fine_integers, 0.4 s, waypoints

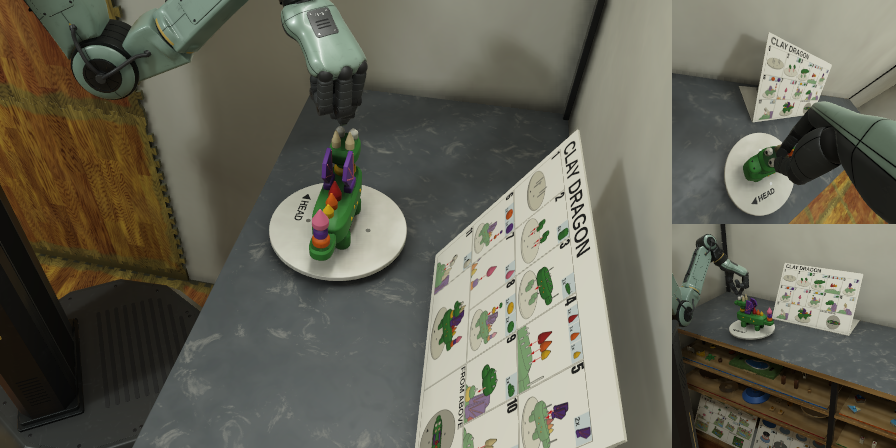R 517 -261 199, 0 0 -100, 15 -99 0, 0, tips 20 47 147, 22 63 149, 8 53 89, -13 49 79. Base. Camera 251 -992 715, 24 68 -69, 94 -34 -1
51650,-26092,19891,-31300,-2376,-37,0,2008,4706,14707,2242,6323,14889,774,5258,8853,-1342,4856,7889,0,0,0

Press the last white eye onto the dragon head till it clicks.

51727,-26235,18529,-31363,-1890,5,33,1963,4475,14922,2205,6758,15064,774,5247,8967,-1342,4800,7989,1,5,3
